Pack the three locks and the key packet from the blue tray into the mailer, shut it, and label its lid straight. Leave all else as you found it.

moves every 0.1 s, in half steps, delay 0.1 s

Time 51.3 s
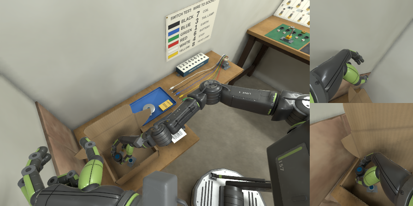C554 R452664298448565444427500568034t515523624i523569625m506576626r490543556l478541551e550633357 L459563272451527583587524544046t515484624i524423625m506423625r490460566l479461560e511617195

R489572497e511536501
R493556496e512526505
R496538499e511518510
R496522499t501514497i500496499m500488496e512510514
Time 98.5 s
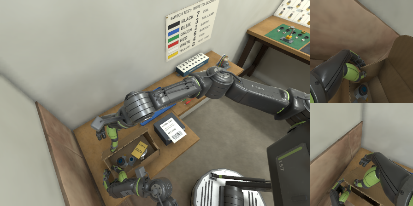C554 R452625300474587457429513570052t515513625i524580625m506580625r490540566l479539560e544600340 L446659284439540568575500566008t515469625i524446625m506448625r490460566l479461559e520654197

Lt501489497i499503498m500502498r500500499l500500499
Lt502478492i498507496m499507495r500500497l500499498
Rt500498499 Lt504468486i497511494m499513492l501500497
Lt505469485i497511494m499513492r500500497l501499497
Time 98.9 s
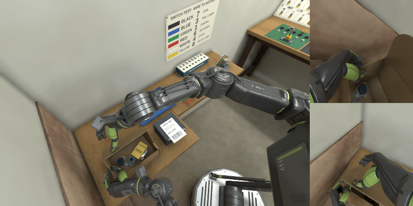C554 R452625300473587457429513570052t515513625i524580625m506580625r490540566l479539560e544600340 L446659284439540569575500566000t515464623i523451623m506450624r490460564l478461558e520654197

Lm500514492r500500497
Rt500499500 Li497511495r500500497l501500498
Lt505471486r500500497l500500498
Rt500500501 Ll500500498
Li499512494r500499497l500500498
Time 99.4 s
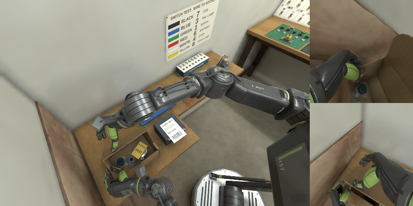C554 R452625300473587457429513570053t515512624i524580625m506580625r490540566l479539560e544600340 L446659284439540569575500566000t514463623i521451623m505450624r490460560l479460554e519654198

R493502496
Ll500499498e495494505
R493502496 Li495510495r499499499
Rt500500499
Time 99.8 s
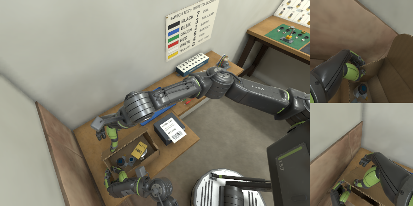C554 R452625300474587457429513570052t515513625i524580625m506580625r490540566l479539560e543600339 L446659284439540569575500566000t515463623i525452623m505450624r490459557l479460552e519654197

hold
Li498512494m500514491r500499499l500499499
hold
R497506495501500498500
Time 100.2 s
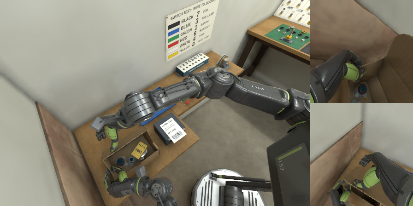C554 R452624300473587457429513570052t515514624i524580625m506580625r490540566l479539560e543600339 L446659284439540569575500566000t514463623i521451623m505450624r490458556l478459551e519653197

R504514491506500499500
R509520485510498498500t500499501
R506528482513496495500
R501532479517494496500t498497501e504494509
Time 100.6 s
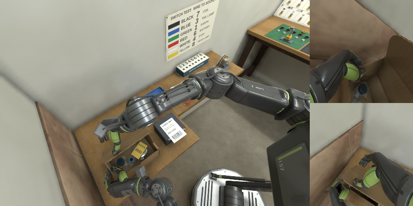C554 R454627298475589462429510570050t517516624i524580625m506580625r490540566l479539560e543600339 L446660284439540569575500566000t514463623i520451623m505450624r490458556l478458551e519653197

R499536478522490497500
R498540482524488498500t497496500
R493542489527490500500
R490540494530490503500t496498500
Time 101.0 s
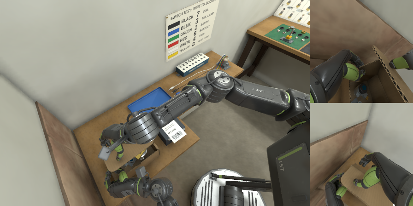C554 R455634295479594475424500565053t517513625i524580625m506580625r490540566l479539560e543600336 L446660284440541569575500566000t514463623i520451623m505450624r490458556l478458551e519653197

R485536499532490504500
R483534504529488501500t495501500
R478532510521488493500 Lt504471486r500499500
R475530514513490486500t495504499
